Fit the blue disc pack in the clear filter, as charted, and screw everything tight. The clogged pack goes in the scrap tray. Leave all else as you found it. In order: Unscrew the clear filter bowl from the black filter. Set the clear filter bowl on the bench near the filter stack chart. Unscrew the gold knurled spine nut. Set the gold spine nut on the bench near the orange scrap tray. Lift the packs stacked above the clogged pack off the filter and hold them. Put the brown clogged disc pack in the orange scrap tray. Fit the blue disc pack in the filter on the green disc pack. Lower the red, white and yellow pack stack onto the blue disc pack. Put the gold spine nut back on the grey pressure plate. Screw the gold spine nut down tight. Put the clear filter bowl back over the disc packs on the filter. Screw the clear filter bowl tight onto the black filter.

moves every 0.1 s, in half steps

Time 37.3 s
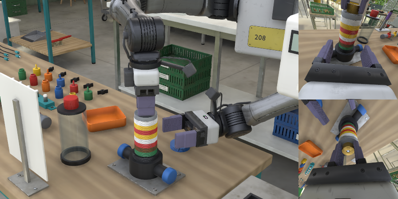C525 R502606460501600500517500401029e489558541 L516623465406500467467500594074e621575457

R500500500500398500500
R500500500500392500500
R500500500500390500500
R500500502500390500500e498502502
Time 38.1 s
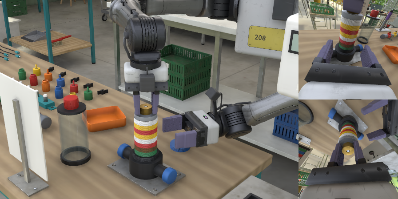C525 R502606460500600500598500519029e489560541 L516623465406500467467500594074e621575457

R500500502500392498500
R500500502500392498500e500500498
R500500500500390500500
R500500500500390500500
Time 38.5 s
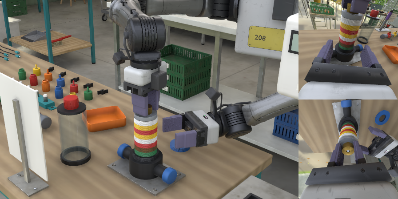C525 R502606460500600500554500584029e489560541 L516623465406500467467500594074e621575457

R500500500500390500500
R500500500500390500500e500500500
R500500500500390500500
R500500500500390500500
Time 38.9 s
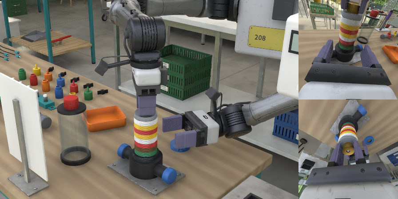C525 R502606460500600500476500597029e489561541 L516623465406500467467500594074e621575457

R500500500500390500500e500502500
R500500500500392500500
R500500500500394500500
R500500500500404500500e500500500
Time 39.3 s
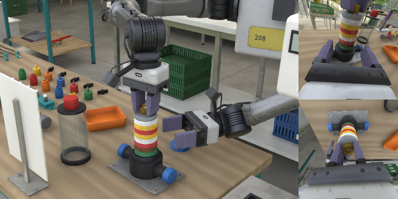C525 R502606460500600500414500550029e488562541 L516623465406500467467500594074e621575457

R500500500500420500500
R500500500500454500500
R500500500500484500500
hold
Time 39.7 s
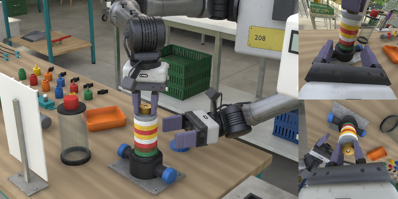C525 R502606460500600500401500515029e488562541 L516623465406500467467500594074e621575457

hold
R500500500500500500510
R500500500500500500507
hold
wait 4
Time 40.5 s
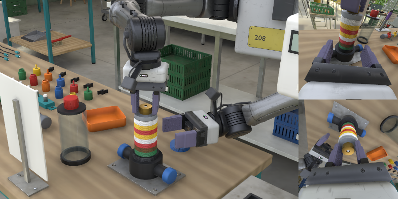C525 R502606460500600500401500515036e488562541 L516623465406500467467500594074e621575457

hold
R500500500500504500500
R500500500500532500500
R500500500500564500500
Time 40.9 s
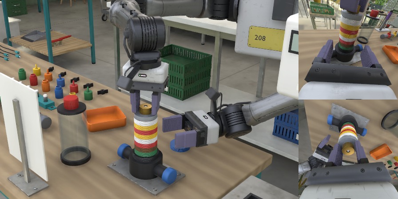C525 R502606460500600500405500530036e488562541 L516623465406500467467500594074e621575457

R500500500500588500500e500496500
R500500500500602500500
R500498500500608500500
R500500500500610500500e500494502
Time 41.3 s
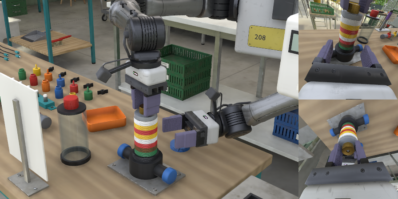C525 R502606460500600500451500587036e488562541 L516623465406500467467500594074e621575457

R500500500500612500500
R500500500500610500500
R500500500500610500500e501494496
R500500500500610500500
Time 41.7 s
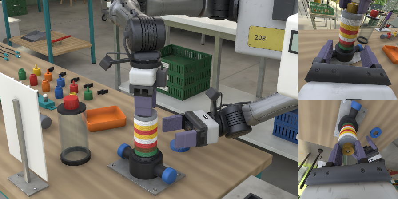C525 R502606460500600500531500595036e488561541 L516623465406500467467500594074e621575457

R500498498500610500500
R500502500500612500500e500496502
R500502500500612500500
R500500500500610500500
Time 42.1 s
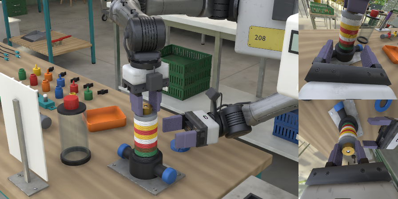C525 R502606460500600500591500542036e489560541 L516623465406500467467500594074e621575457

R500498500500610500500e502492498
R500500500500610500500
R500500500500610500500
R500500500500610500500e500494502
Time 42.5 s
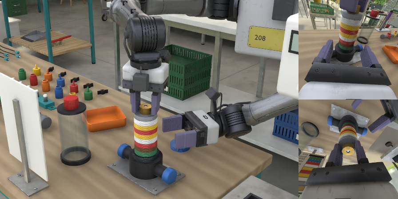C525 R502606460500600500593500462036e489559541 L516623465406500467467500594074e621575457

R500500500500610500500
R500500500500610500500
R500500500500612498500e500492502
R500498500500612500500
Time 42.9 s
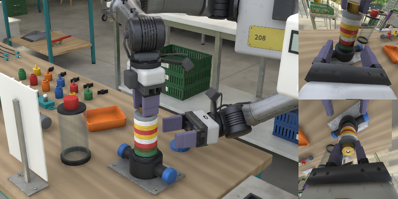C525 R502606460501600500535500406036e489558541 L516624465406500467467500594074e621575457

R500500500500610500500
R500500500500610500500
R500500500500610500500e501490504
R500500500500608500500
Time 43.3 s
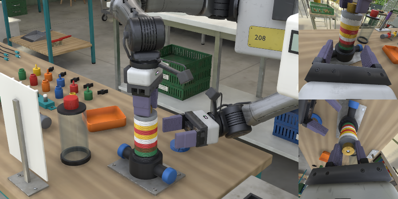C525 R502606460500600500456500410036e489557541 L516623465406500467467500594074e621575457

R500500500500596500500
R500500500500580500464
R500500500500548500500
hold
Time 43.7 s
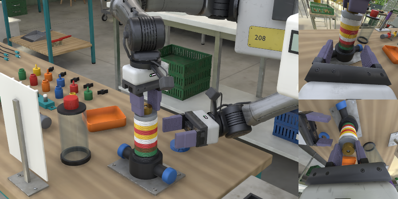C525 R502606460501600500420500440031e489556541 L516623465406500467467500594074e621575457

hold
hold
hold
R500500500500494500500
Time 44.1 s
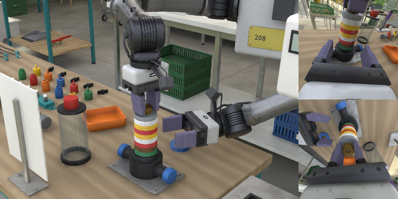C525 R502606460500600500420500440029e489556541 L516623465406500467467500594074e621575457

R500500500500468500500e500496502
R500500500500438500500
R500500500500412500500
R500500500500396500500e500504498
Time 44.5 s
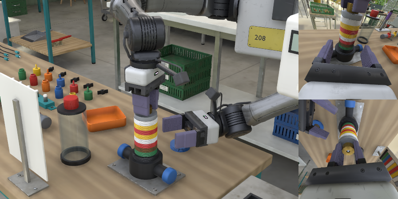C525 R502606460500600500459500409029e489556541 L516623465406500467467500594074e621575457

R500500500500390500500
R500500500500390500500
R500500500500390500500e500504500
R500500500500390500500
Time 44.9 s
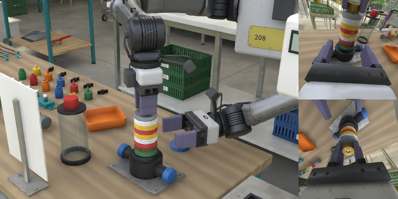C525 R502606460500600500539500408029e489557541 L516624465406500467467500594074e621575457

R500500500500390500500
R500500500500390500500e500504498
R500500500500390500500
R500500500500388500500
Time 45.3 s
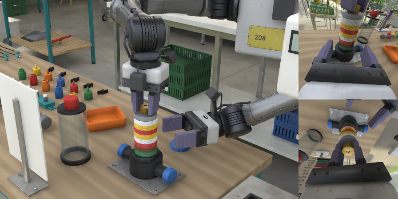C525 R502605460500600500594500465029e489559541 L516623465406500467467500594074e621575457

R500500500500388498500e500504498
R500500500500390498500
R500500500500390500500
R500500500500390500500e500506498
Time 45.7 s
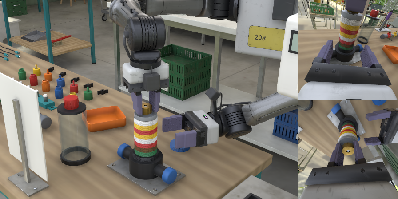C525 R502605460500600500589500545029e489560541 L516623465406500467467500594074e621575457

R500500500500390498500
R500500500500390498500e500500500
R500500500500388500500
R500500500500388500500
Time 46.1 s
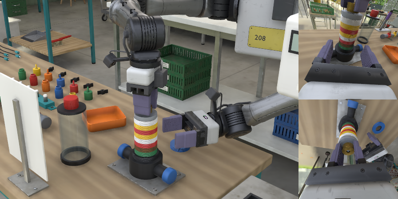C525 R502605460500600500528500596029e489560541 L516623465406500467467500594074e621575457

R500500500500390500500e500502500
R500500500500390500500
R500500500500390500500
R500500500500388500500e500502500
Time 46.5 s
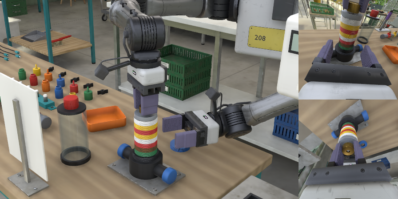C525 R502605460500600500449500586029e489562541 L516623465406500467467500594074e621575457

R500500500500390500500
R500500500500392500500
R500500500500402500500e500500500
R500500500500420500500
